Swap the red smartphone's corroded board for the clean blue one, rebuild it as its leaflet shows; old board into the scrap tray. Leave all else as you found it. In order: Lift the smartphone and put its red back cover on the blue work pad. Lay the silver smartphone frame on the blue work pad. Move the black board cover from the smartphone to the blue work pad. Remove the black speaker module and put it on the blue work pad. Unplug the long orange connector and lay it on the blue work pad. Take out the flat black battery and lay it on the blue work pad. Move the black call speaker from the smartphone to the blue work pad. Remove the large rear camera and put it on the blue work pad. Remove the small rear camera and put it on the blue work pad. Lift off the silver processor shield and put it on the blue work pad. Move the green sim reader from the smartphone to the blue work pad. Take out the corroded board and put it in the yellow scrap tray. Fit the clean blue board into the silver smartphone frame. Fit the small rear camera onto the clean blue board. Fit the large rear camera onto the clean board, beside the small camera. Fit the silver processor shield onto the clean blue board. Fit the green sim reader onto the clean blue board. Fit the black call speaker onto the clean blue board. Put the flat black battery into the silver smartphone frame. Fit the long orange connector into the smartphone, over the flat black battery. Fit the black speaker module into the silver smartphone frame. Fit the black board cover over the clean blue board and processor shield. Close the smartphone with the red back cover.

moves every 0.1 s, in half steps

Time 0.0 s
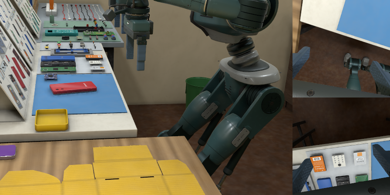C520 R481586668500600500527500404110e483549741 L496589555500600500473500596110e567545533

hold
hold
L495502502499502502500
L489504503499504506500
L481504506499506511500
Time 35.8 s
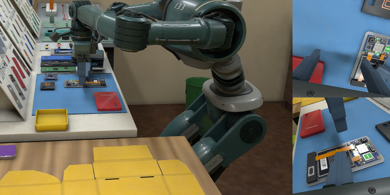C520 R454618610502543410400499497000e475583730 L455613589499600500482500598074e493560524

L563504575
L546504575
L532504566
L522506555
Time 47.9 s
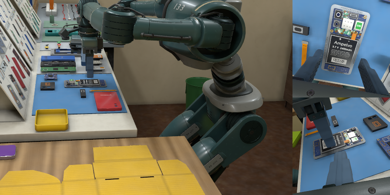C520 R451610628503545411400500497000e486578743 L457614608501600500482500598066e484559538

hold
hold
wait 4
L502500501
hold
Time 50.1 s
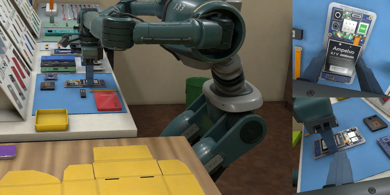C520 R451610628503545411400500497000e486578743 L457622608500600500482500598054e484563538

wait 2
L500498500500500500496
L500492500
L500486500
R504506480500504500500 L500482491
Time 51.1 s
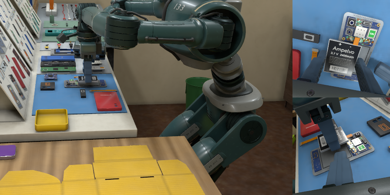C520 R453613617496547412400500505000e477576735 L457616601500600500482500598053e487560532

R512520457500510500500e468494462 L494494449
R509520474500506500500e483506479 L491496424
R504516491 L487498399
R500510500 L487502385
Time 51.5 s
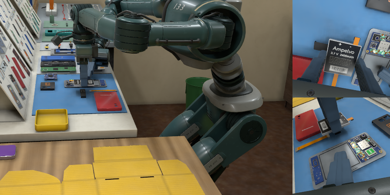C520 R455618610490547412401500511000e473575730 L455615587500600500482500598053e495560521

L487506385
L487510399
L490516413
L494522434
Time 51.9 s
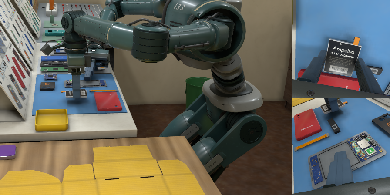C520 R455618610490547412401500511000e473576730 L453617564500600500482500598053e506563510

R500502500 L496526455
R500508500 L495522476
R500516500 L497516492
R500522500 L499510502
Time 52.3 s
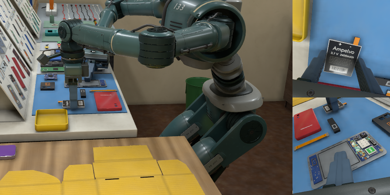C520 R455619610490547412401500511000e473577730 L452622556501600500482500598053e509565508

R501528503 L501508503
R500530504
hold
L498504499
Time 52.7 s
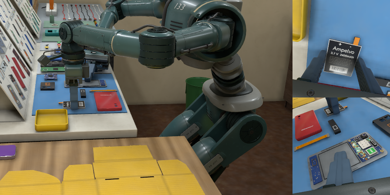C520 R455619609490544411401499511000e474578730 L452622556500600500482500598053e508565508

hold
L498504499500500500510
hold
hold
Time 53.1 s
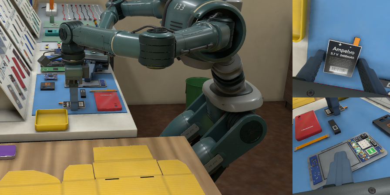C520 R455619609490544411401499511000e474578730 L452623556500600500482500598063e508565508

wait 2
L498498499
L498494499
L498490499
L497484503
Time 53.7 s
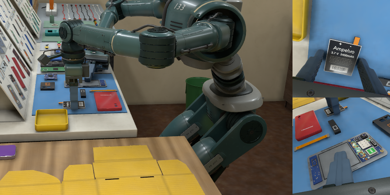C520 R455619609490544411401499511000e474578730 L452622556500600500482500598063e509565508

L494476515e493482506
L491472531500500500460
L484474552500500500460
L478480571500500500460
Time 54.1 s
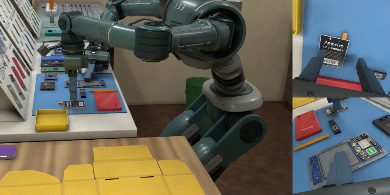C520 R455619609489544411401499511000e474578730 L450616562500600500482500598053e504562512

L472486590500500500464
L471490603
L470496609
L469498606
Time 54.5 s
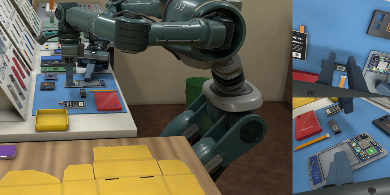C520 R455619609489544411401499511000e474578730 L444614583500600499482501598018e491560526

L471500597
L474502585
L479504569
L484502552
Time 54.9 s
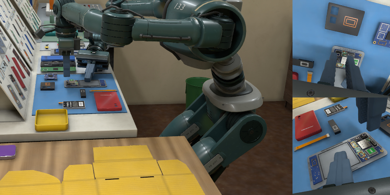C520 R455619609489544411401499511000e474578730 L439613600500600499482501598017e483560542

L490502528
hold
hold
L498502499
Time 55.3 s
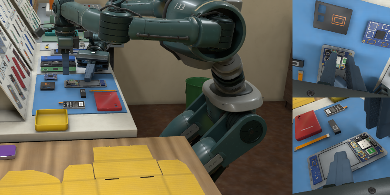C520 R455619609490544411401499511000e474578730 L438614605500600500482500598017e482561545

hold
hold
hold
L496502500
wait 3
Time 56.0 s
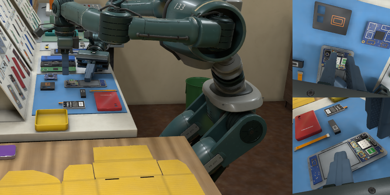C520 R455619609490544411401499511000e474578730 L437614606500600500482500598017e481561545

L497516497
L497530497501498498500e502506496
L497536497
L498530499500500500500
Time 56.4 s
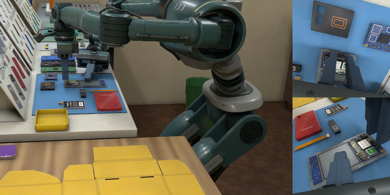C520 R455619609490544411401499511000e474578730 L437618605500600500482500598017e482562545

L497522501
L498514499
hold
hold
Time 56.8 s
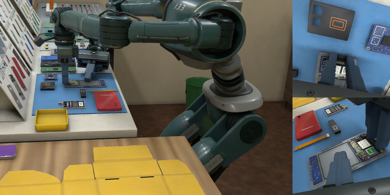C520 R455619610490544411401499511000e474578730 L437621605500600500482500598017e481563545

hold
hold
L498502499500500500495
hold
hold
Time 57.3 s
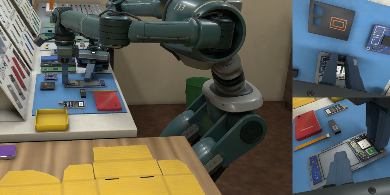C520 R455619609490544411401499511000e474578730 L437621605500600500482500598014e481563545

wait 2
L500500500
L500496500
L497490501
L497484497
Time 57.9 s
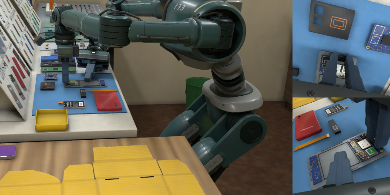C520 R455619609490544411401499511000e474578730 L437620605500600500482500598014e482563545

L496478479
L495476456
L494488430
L493504412
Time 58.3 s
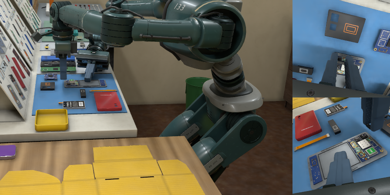C520 R455619610490544411401499511000e474578730 L437616597500600500482500598014e484561539

L493524421
L494538447
L495534476
L497522492
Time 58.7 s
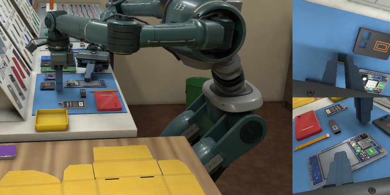C520 R455619609490544411401499511000e474578730 L436621584500600500482500598014e488564531

L498512499
L500510500500500500507
hold
hold
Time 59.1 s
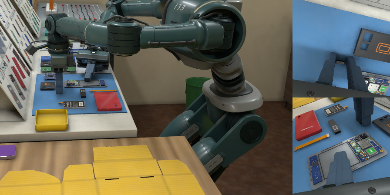C520 R455619610490544411401499511000e474578730 L436623584499600500482500598021e488565531

hold
hold
L498506499
hold
L498508499
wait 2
L498502499
L498494499501500498500
L498488499
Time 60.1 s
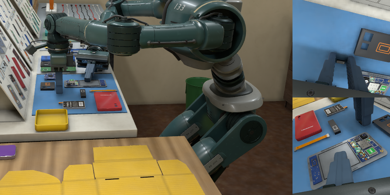C520 R455619609490544411401499511000e474578730 L436622584500600500482500598021e488564531

L498482504
L504468521
L507454544500500500507
L513466567
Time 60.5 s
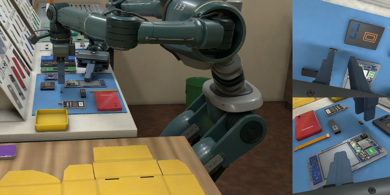C520 R455619609490544411401499511000e474578730 L437615589500600500482500598027e487561533

L515488572
L510500548
L504500517
hold
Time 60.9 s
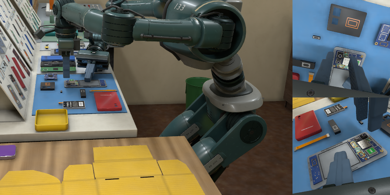C520 R455619609490544411401499511000e474578730 L439614599500600500482500598028e484560539

hold
L496518498500500500488
L494532498
L494536498
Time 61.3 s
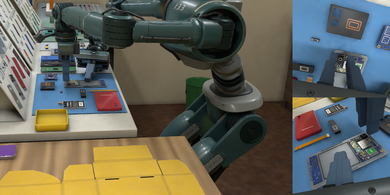C520 R455619609490544411401499511000e474578730 L439617599500600500482500598019e484562539

L496530498
L498522499
L498514499
hold
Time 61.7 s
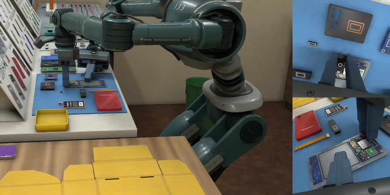C520 R455619609490544411401499511000e474578730 L439621599500600500482500598016e484564539

hold
hold
L498502499501500498493
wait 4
L500500500
